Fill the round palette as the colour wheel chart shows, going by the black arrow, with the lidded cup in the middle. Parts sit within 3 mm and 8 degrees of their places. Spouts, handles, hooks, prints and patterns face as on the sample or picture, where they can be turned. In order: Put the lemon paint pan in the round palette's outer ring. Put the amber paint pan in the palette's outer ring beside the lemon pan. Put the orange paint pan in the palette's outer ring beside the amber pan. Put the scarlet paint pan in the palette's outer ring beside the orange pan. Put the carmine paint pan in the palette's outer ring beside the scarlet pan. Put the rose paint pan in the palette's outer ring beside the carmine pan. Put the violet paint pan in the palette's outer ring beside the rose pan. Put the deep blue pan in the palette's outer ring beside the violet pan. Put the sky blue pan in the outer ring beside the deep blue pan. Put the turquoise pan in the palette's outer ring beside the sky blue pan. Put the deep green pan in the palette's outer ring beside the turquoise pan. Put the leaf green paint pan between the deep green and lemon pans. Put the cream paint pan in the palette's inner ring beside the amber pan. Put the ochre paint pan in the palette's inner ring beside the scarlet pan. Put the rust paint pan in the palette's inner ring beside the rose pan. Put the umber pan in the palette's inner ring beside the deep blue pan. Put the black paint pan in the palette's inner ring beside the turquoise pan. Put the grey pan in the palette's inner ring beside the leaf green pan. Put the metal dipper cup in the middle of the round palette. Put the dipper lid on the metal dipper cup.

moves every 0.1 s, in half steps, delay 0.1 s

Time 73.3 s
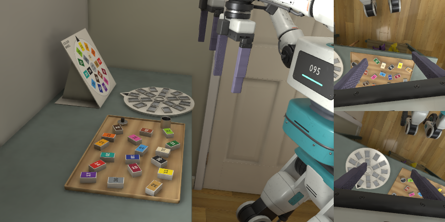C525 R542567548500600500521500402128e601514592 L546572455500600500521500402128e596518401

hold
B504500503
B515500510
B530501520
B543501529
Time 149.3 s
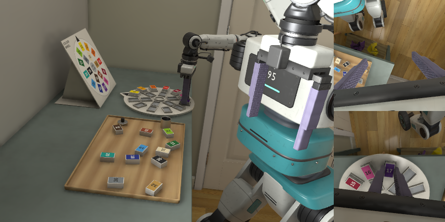C525 R529635567500600500478500402026e599570593 L559572387500600500541500409128e616528344

hold
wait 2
R500498500
R497480496
R495460491
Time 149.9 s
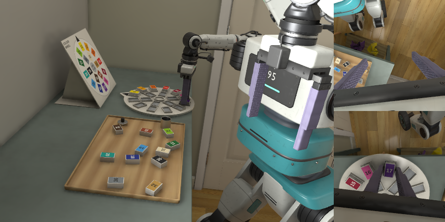C525 R529635567500600500478500402037e599570593 L559572387500600500541500409128e616528344

R485458466500498500500
R471468440500496500500
R460482421500494498500e396496524
R456492412500492498500e379498518
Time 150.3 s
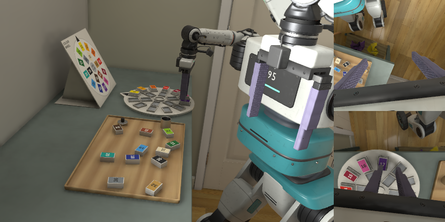C525 R525627560500600501479500402037e590568596 L559572387500600500541500409128e616528344

R456498408498490500500e374494507
R455500406498490500500e372492493
R457500405498492500500e368496482
R457500405498492500500
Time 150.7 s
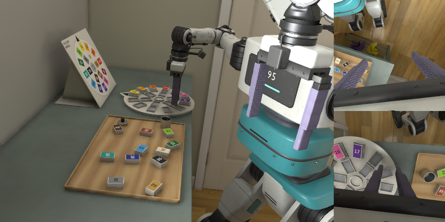C525 R516626540500600501486501401037e562567597 L559572387500600500541500409128e616528344

R459500405498490502500
R459500403498490502500
R461500403500490500500
R463500402500490500500
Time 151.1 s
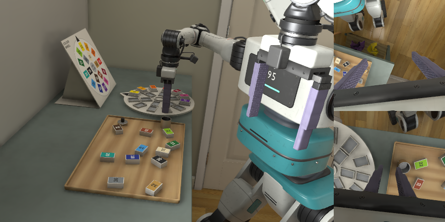C525 R506626519500600500493500400037e534566588 L559572387500600500541500409128e616528344

R463500402498492500500
R465500402498492500500
R465500402498490502500e430494413 Le500500500
R467500402498490502500
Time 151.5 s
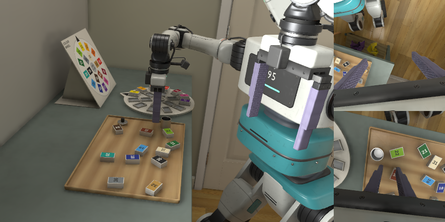C525 R498626497501600501499501400037e512567570 L559572387500600500541500409128e616528344

R467498402498490502500
R469500402498490500500
R469500402498492500500
R471500401498492500500
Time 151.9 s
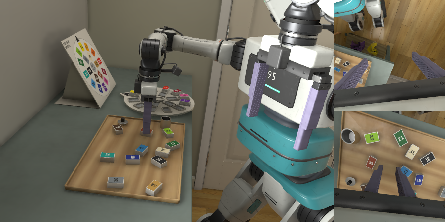C525 R491626475501600501507501400037e500566549 L559572387500600500541500409128e616528344

R474502409498492502500
R478504418498492502500
R483508438
R488512459
